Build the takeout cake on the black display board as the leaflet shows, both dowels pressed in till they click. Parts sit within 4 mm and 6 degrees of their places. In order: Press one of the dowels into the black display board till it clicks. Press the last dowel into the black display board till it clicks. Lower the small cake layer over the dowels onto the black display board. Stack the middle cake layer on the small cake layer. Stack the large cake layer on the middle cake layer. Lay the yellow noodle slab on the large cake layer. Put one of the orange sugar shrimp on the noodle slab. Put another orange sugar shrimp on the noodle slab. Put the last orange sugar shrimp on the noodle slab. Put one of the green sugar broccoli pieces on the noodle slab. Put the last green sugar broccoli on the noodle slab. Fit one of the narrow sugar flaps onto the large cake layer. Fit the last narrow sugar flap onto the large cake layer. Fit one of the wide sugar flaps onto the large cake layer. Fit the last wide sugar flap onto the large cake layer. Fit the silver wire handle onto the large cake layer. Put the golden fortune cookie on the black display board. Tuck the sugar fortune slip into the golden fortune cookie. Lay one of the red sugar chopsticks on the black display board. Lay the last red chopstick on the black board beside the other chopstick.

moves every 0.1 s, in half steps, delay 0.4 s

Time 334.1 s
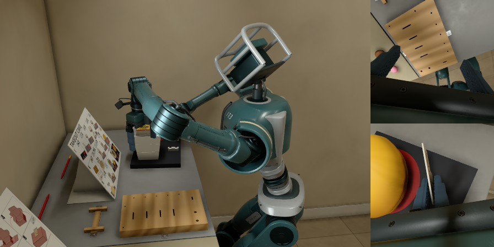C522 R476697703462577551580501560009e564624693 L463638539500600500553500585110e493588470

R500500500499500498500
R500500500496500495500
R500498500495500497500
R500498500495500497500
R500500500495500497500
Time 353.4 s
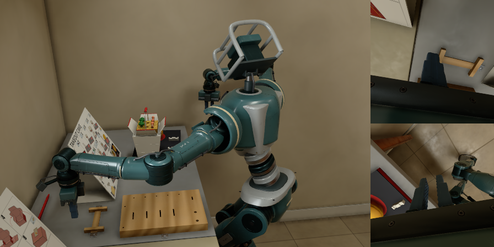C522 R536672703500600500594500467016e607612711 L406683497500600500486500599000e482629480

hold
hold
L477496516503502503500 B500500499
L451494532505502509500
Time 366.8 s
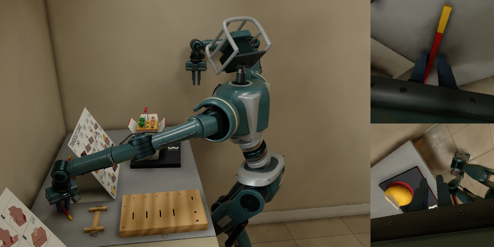C522 R516636725500600500598500481016e590585733 L381706533481595524422500437019e463634527

hold
L503502503500500500497
hold
hold
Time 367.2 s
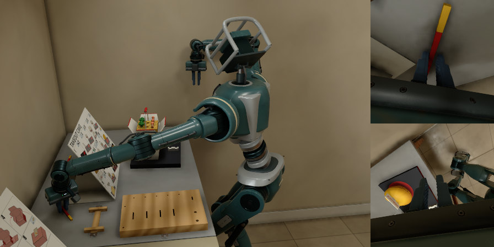C522 R516636725500600500598500481016e590585733 L381706533481595524423500437015e463634527

L500502500502500499497
hold
hold
hold
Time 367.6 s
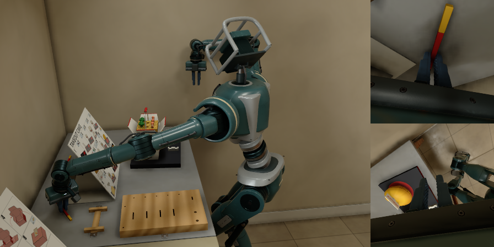C522 R516636725500600500598500481016e590585733 L381706533480595524422500437008e464634527

L500496500
L500488500500500500509
hold
L500494500
hold
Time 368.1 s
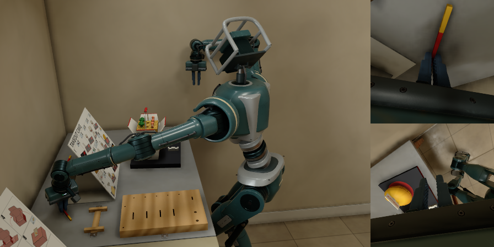C522 R516636725500600500598500481016e590585733 L381706533481595524422500437005e463634527

hold
hold
hold
R500496500 L500496500
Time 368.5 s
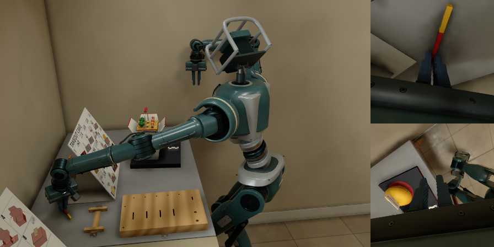C522 R516636725500600500598500481016e590585733 L381705534481595524422500437006e464633526

R500484500e500484500 L500484500e500482500
R500468500e500466500 L502468499e500464500
R500456500e500458500 L500456500e500456500
R500448500e499456498 L500448500e502454496
R500454500e500458500 L500452500e500456497
R500456500e500458500 L500456500e500456500
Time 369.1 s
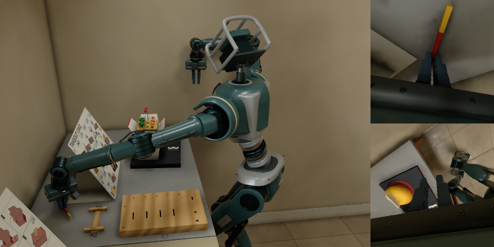C522 R515633725500600499598500481016e590584733 L381702534481595524422500437006e464632526

R500458500e500458500 L500460500e500458500
R500460500e500458500 L500460500e500460500
R500462500e500460500 L500462500e500460500
R500468500e501464502 L500468500e498464501
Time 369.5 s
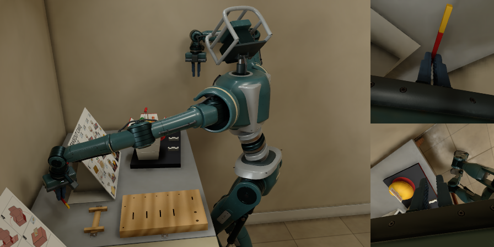C522 R515623725500600499598500481016e590574733 L381691533481595524423500437006e464622526

R500482500e501472502 L500480500e498474504
L500494500
hold
hold
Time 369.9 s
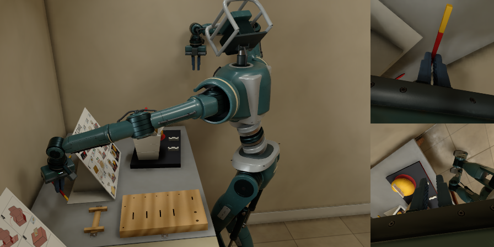C522 R515614725500600500598500481016e590565733 L381683533480595524423500437006e464613526

hold
L502496499
L501478494500502500500
L503454487500504500500
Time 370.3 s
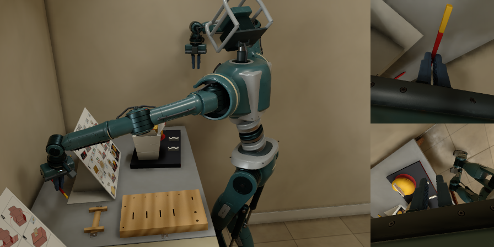C522 R515613725500600499598500481016e590562733 L381681534481595524422500437006e464610526

L506424482500508500500
L510402481500514500500
L518394485500524500500
L522394492500532500500
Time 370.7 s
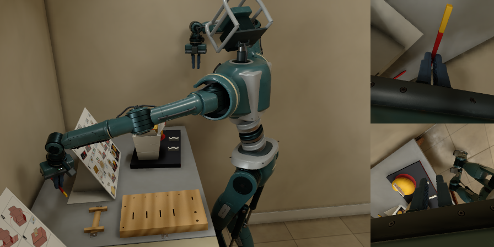C522 R515613725500600500598500481016e590562733 L381678533481595524422500438006e464609526

L528394500500536500500
L535394510500540500500
L543400524500548500500
L549406534500554500500
